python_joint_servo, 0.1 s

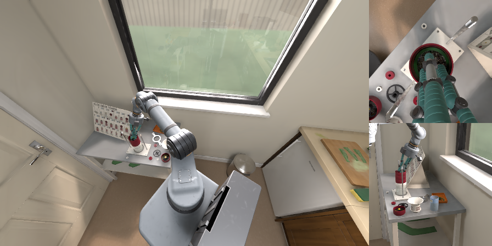R joints 47 -32 74 57 13 68 -166, 651 -111 191, 5 44 -89, 92 34 22, 19. Torso joints 939. Base. Camera -13 106 991, 40 -53 -75, -80 -60 0
arm.servo_j([0.824, -0.560, 1.294, 0.988, 0.227, 1.180, -2.890])
arm.gripper.move(0.019)
torso.move(0.939)
base.move(0.000, 0.000, 0.000)

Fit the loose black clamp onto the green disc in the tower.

arm.servo_j([0.828, -0.564, 1.277, 0.998, 0.223, 1.186, -2.888])
arm.gripper.move(0.022)
